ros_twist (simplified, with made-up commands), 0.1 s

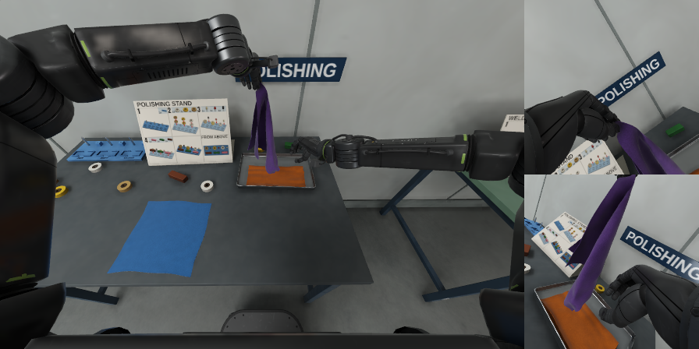R 592 -118 213, 24 35 -90, 87 34 36, 22, tips 13 23 104, 18 57 105, 3 58 105, -10 58 102, -23 60 92. L 658 12 427, 36 -19 -91, -93 4 -37, 0, tips 13 -39 104, 19 -46 107, 4 -37 104, -11 -38 102, -23 -40 91. Base. Head 0 48. Camera 134 -1 629, 67 0 -75, 0 -100 0

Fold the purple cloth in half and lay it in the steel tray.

right_twist: {linear: {x: -0.019, y: 0.037, z: 0.014}, angular: {x: -0.53, y: -0.39, z: 0.30}}
right_gripper: {position: 0.024}
right_thumb: {thumb_x: 0.000, thumb_y: 0.000, thumb_z: 0.000}
right_index: {index_x: 0.000, index_y: 0.000, index_z: 0.000}
right_middle: {middle_x: 0.000, middle_y: 0.000, middle_z: 0.000}
right_ring: {ring_x: 0.000, ring_y: 0.000, ring_z: 0.000}
right_little: {little_x: 0.000, little_y: 0.000, little_z: 0.000}
left_twist: {linear: {x: 0.000, y: 0.000, z: 0.000}, angular: {x: 0.00, y: 0.00, z: 0.00}}
left_gripper: {position: 0.000}
left_thumb: {thumb_x: 0.000, thumb_y: 0.000, thumb_z: 0.000}
left_index: {index_x: 0.000, index_y: 0.000, index_z: 0.000}
left_middle: {middle_x: 0.000, middle_y: 0.000, middle_z: 0.000}
left_ring: {ring_x: 0.000, ring_y: 0.000, ring_z: 0.000}
left_little: {little_x: 0.000, little_y: 0.000, little_z: 0.000}
cmd_vel: {linear: {x: 0.000, y: 0.000}, angular: {z: 0.00}}
head: {pan: 0.00, tilt: 0.00}
